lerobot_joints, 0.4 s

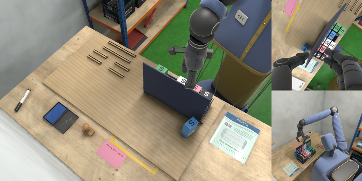R joints 144 13 -116 111 -60 44 -37, 608 58 1227, 0 -1 -100, -72 -69 1, 46, tips 0 -35 176, 15 33 178, -15 33 178. Torso joints 648. Base. Camera 1016 328 1916, -28 -43 -86, -80 60 -5
{"j1.pos": 143.6, "j2.pos": 13.5, "j3.pos": -115.7, "j4.pos": 111.1, "j5.pos": -60.2, "j6.pos": 44.3, "j7.pos": -36.6, "grip.pos": 30, "thumb_x.pos": 0.0, "thumb_y.pos": -34.8, "thumb_z.pos": 176.4, "index_x.pos": 15.2, "index_y.pos": 33.2, "index_z.pos": 178.2, "middle_x.pos": -15.2, "middle_y.pos": 33.3, "middle_z.pos": 177.6, "t1.pos": 647.5, "forward.pos": 0.0, "left.pos": 0.0, "turn_left.pos": 0.0}

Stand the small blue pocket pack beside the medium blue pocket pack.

{"j1.pos": 141.8, "j2.pos": 5.5, "j3.pos": -117.7, "j4.pos": 104.9, "j5.pos": -54.6, "j6.pos": 43.9, "j7.pos": -63.9, "grip.pos": 30, "thumb_x.pos": 0.0, "thumb_y.pos": -34.4, "thumb_z.pos": 176.2, "index_x.pos": 15.2, "index_y.pos": 32.9, "index_z.pos": 178.0, "middle_x.pos": -15.2, "middle_y.pos": 32.7, "middle_z.pos": 177.9, "t1.pos": 647.7, "forward.pos": -0.1, "left.pos": 0.0, "turn_left.pos": 0.0}
